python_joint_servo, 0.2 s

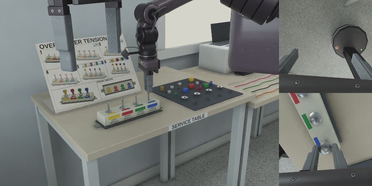R joints 95 44 -113 101 -71 0 104, 469 -208 947, 0 0 -100, 67 -74 0, 26. L joints 28 137 -11 131 -77 46 120, 286 393 1221, 0 0 -100, 0 -100 0, 110. Torso joints 811. Base. Camera 37 742 1308, 42 -84 -34, -90 -43 -3
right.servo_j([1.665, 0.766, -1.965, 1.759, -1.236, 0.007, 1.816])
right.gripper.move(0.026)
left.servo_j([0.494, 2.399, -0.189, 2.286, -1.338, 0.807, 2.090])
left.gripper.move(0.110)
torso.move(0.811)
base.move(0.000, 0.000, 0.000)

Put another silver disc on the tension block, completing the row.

right.servo_j([1.659, 0.762, -1.966, 1.752, -1.232, 0.004, 1.813])
right.gripper.move(0.000)
